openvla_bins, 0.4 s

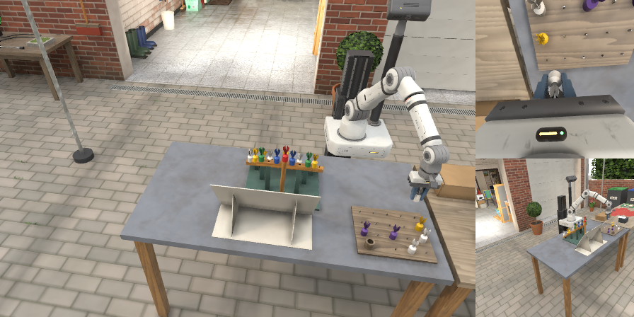R 756 162 1381, 1 79 62, -99 -9 13, 25. Base. Camera 1126, -1 -78 -62

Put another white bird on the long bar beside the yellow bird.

71 82 133 128 128 128 40 128 128 128
